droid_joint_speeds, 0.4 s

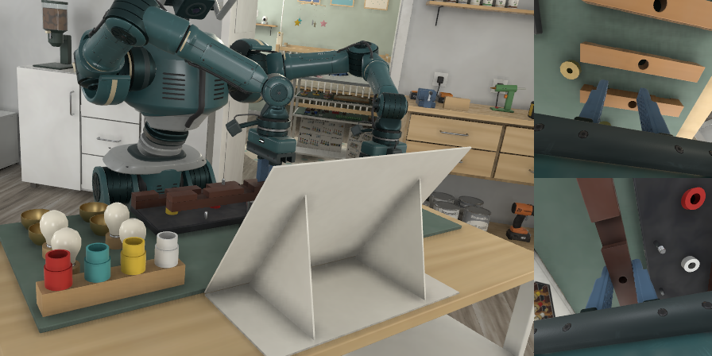R joints 116 7 -123 84 -58 66 -27, 479 -11 99, 1 0 -100, -100 2 -1, 26. L joints 112 53 -125 93 -77 73 30, 490 323 63, 0 0 -100, 6 100 0, 41. Torso joints 315. Base. Camera 1290 -630 444, -76 58 -30, 58 81 10

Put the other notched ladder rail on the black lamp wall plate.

[0.15, 0.11, -0.01, 0.57, -0.10, -0.19, 0.38, 1.00, 0.00, 0.00, 0.00, -0.01, 0.00, 0.00, 0.00, 0.63, 0.000, 0.000, 0.000, 0.000]
